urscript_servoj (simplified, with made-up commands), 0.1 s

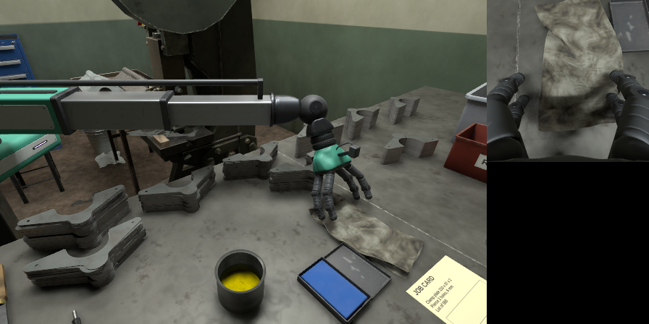R joints -7 227 227 -31 -71 149, 1071 8 785, 38 -44 -81, -74 -68 2, 118, tips 18 -68 146, 18 66 147, -18 67 147, -18 -69 146. Torso joints 655. Camera 899 -538 1220, -12 85 -52, 99 14 -1
servoj([-0.1254, 0.227, 0.227, -0.5426, -1.2396, 2.6090])
rq_move(16)
set_thumb([0.018, -0.068, 0.146])
set_index([0.018, 0.066, 0.147])
set_middle([-0.018, 0.067, 0.147])
set_ring([-0.018, -0.069, 0.146])
set_torso([0.655])

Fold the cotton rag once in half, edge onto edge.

servoj([-0.1245, 0.226, 0.226, -0.5428, -1.2390, 2.6076])
rq_move(17)
set_thumb([0.018, -0.067, 0.146])
set_index([0.018, 0.067, 0.147])
set_middle([-0.018, 0.068, 0.146])
set_ring([-0.018, -0.068, 0.146])
